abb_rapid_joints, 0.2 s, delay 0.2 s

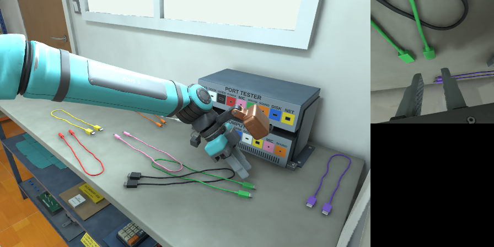R joints 14 -5 118 -49 53 84, 605 -276 56, 20 -67 -72, 96 29 -1, 27. Base. Camera 99 -491 465, 68 57 -46, 65 -76 1
MoveAbsJ [14.3,-5.4,117.8,-48.6,52.7,84.3], vmax, fine, tool0;
g_MoveTo 26.8;
Set_base [0.0,0.0,0.0];

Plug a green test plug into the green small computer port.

MoveAbsJ [12.4,-4.4,123.5,-65.5,50.3,99.9], vmax, fine, tool0;
Set_base [0.0,-0.2,0.0];
